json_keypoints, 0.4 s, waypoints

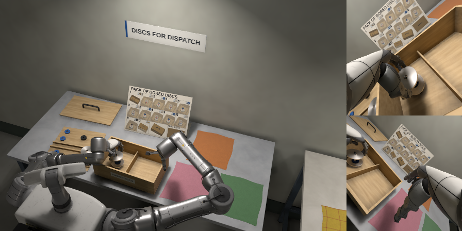R 576 -211 232, 0 0 -100, 95 30 0, 104, tips 9 -10 133, 25 112 135, 6 113 135, -11 113 131. L 613 98 93, 3 0 -100, -100 8 -3, 68, tips 12 -8 134, 26 -92 136, 7 -93 136, -11 -47 60. Base. Camera -433 -581 1539, 70 23 -68, 33 -95 2
{"right": {"points": [575.7, -210.6, 352.4, 516.6, -229.1, 232.4, 634.7, -192.2, 232.4], "thumb": [8.8, -10.0, 133.1], "index": [24.9, 112.2, 134.9], "middle": [6.5, 112.7, 135.3], "ring": [-11.4, 113.1, 131.3]}, "left": {"points": [608.8, 98.4, 213.4, 569.1, 101.3, 91.9, 656.8, 94.3, 95.0], "thumb": [11.7, -8.5, 133.9], "index": [25.8, -92.4, 135.5], "middle": [7.4, -92.8, 135.7], "ring": [-10.9, -47.1, 60.1]}, "base": [0.0, 0.0, 0.000]}

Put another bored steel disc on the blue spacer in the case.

{"right": {"points": [575.5, -210.4, 352.4, 516.5, -229.1, 232.5, 634.6, -192.1, 232.4]}, "left": {"points": [608.6, 98.3, 203.6, 576.3, 100.5, 82.4, 649.2, 94.7, 85.0], "thumb": [10.7, -23.5, 132.9], "index": [24.8, -84.8, 135.5], "middle": [7.6, -85.7, 135.1], "ring": [-10.9, -46.5, 60.5]}, "base": [-0.1, 0.1, 0.000]}
